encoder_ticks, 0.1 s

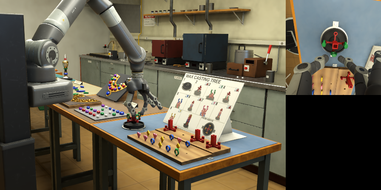R joints -17 40 -28 113 22 38 -31, 558 -51 78, 2 -1 -100, 98 -18 2, 28, tips 0 -27 176, 30 122 159, 0 24 178, -30 121 160. Torso joints 832. Base. Camera -616 -1223 480, 71 68 -19, 70 -72 1
1850,2499,1733,3337,2297,2485,1692,28,0,-27,176,30,122,159,0,24,178,-30,121,160,832,0,0,2048

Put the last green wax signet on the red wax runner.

1921,2473,1757,3358,2263,2479,1581,28,0,-26,176,30,124,158,0,24,178,-30,123,158,832,0,0,2048
